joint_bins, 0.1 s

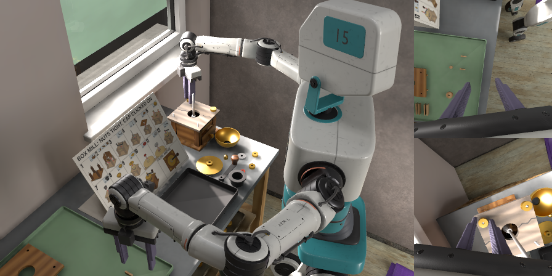R joints 85 47 -82 53 -95 91 143, 576 -449 132, 1 0 -100, -67 74 0, 31. L joints 124 62 -121 91 -75 90 -67, 470 400 227, 0 0 -100, -100 3 0, 64. Torso joints 377. Base. Camera 137 1009 1215, 18 -74 -65, -97 -24 0

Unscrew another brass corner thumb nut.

128 127 128 128 128 129 133 0 128 128 128 128 128 128 128 127 128 128 128 128
